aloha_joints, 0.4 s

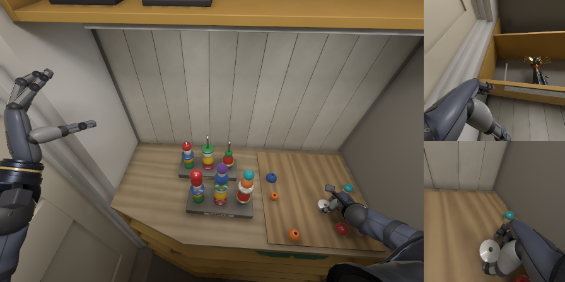R joints -32 59 -8 90 0 -36 118, 341 -563 35, 27 12 -96, 43 -90 0, 39, tips 15 9 125, 15 84 126, 6 43 74, -10 40 66, -22 39 60. L joints 3 34 -4 132 -11 -10 89, 517 183 554, 72 -69 -3, -41 -39 -82, 96, tips 15 12 123, 21 -106 124, 4 -106 125, -13 -107 122, -28 -104 102. Torso joints 897. Camera 127 -20 787, 66 -17 -73, -25 -97 0
[0.061, 0.588, -0.077, 2.296, -0.195, -0.178, 1.546, 1.00, 0.015, 0.012, 0.123, 0.021, -0.106, 0.124, 0.004, -0.106, 0.125, -0.013, -0.107, 0.122, -0.028, -0.104, 0.102, -0.554, 1.021, -0.139, 1.574, -0.006, -0.634, 2.054, 0.41, 0.015, 0.009, 0.125, 0.015, 0.084, 0.126, 0.006, 0.043, 0.074, -0.010, 0.040, 0.066, -0.022, 0.039, 0.060, 0.897]

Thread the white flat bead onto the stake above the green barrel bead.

[0.062, 0.588, -0.077, 2.296, -0.195, -0.178, 1.546, 1.00, 0.015, 0.012, 0.123, 0.021, -0.106, 0.124, 0.004, -0.106, 0.125, -0.013, -0.107, 0.122, -0.028, -0.104, 0.102, -0.523, 0.995, -0.157, 1.539, -0.020, -0.618, 2.040, 0.32, 0.015, 0.014, 0.125, 0.015, 0.075, 0.126, 0.006, 0.043, 0.074, -0.010, 0.040, 0.066, -0.022, 0.040, 0.059, 0.897]
